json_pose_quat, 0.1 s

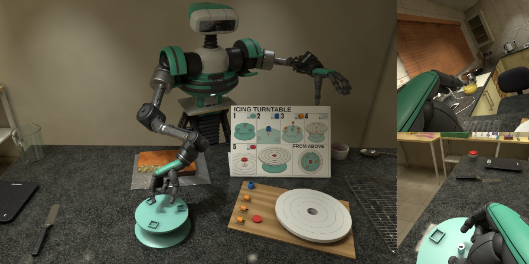R 612 -453 122, 52 -28 -81, -47 -88 1, 27, tips 15 18 125, 15 76 126, 6 44 74, -10 40 66, -21 39 59. L 599 199 367, 62 -24 -74, -78 -8 -63, 96, tips 15 12 123, 21 -106 124, 4 -106 125, -13 -107 122, -28 -104 102. Base. Camera 1363 -652 787, -81 35 -48, 40 92 0
{"right": {"position": [0.612, -0.453, 0.122], "rotation": [0.078, 0.923, -0.228, 0.300], "gripper": 0.027, "thumb": [0.015, 0.018, 0.125], "index": [0.015, 0.076, 0.126], "middle": [0.006, 0.044, 0.074], "ring": [-0.010, 0.040, 0.066], "little": [-0.021, 0.039, 0.059]}, "left": {"position": [0.599, 0.199, 0.367], "rotation": [0.148, -0.658, 0.663, -0.325], "gripper": 0.096, "thumb": [0.015, 0.012, 0.123], "index": [0.021, -0.106, 0.124], "middle": [0.004, -0.106, 0.125], "ring": [-0.013, -0.107, 0.122], "little": [-0.028, -0.104, 0.102]}, "base": [0.000, 0.000, 0.000]}

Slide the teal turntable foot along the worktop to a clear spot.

{"right": {"position": [0.610, -0.455, 0.113], "rotation": [0.079, 0.922, -0.232, 0.299], "gripper": 0.015, "thumb": [0.016, 0.029, 0.123], "index": [0.016, 0.066, 0.124], "middle": [0.006, 0.044, 0.073], "ring": [-0.010, 0.040, 0.065], "little": [-0.021, 0.039, 0.058]}}
